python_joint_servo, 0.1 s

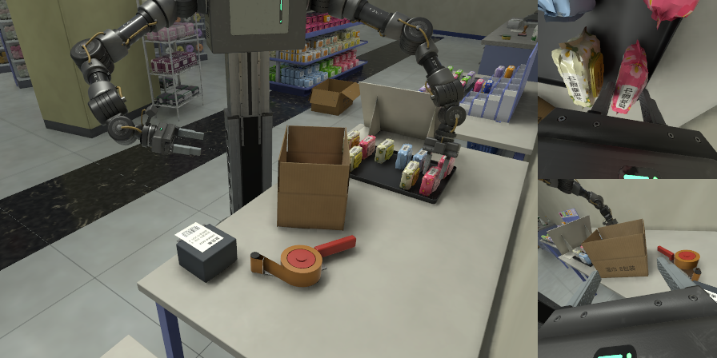R joints 42 57 -64 80 -32 50 35, 524 -282 1047, 18 96 -21, 98 -18 0, 99. L joints 68 46 -123 48 -25 28 -120, 559 526 853, 19 -24 -95, 77 63 0, 45. Torso joints 913. Base. Camera 1537 -342 1494, -84 23 -49, 26 97 0
right.servo_j([0.735, 0.994, -1.115, 1.389, -0.561, 0.874, 0.617])
right.gripper.move(0.099)
left.servo_j([1.193, 0.810, -2.155, 0.834, -0.437, 0.489, -2.096])
left.gripper.move(0.045)
torso.move(0.913)
base.move(0.000, 0.000, 0.000)

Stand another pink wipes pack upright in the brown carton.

left.servo_j([1.197, 0.813, -2.155, 0.841, -0.439, 0.483, -2.095])
left.gripper.move(0.035)
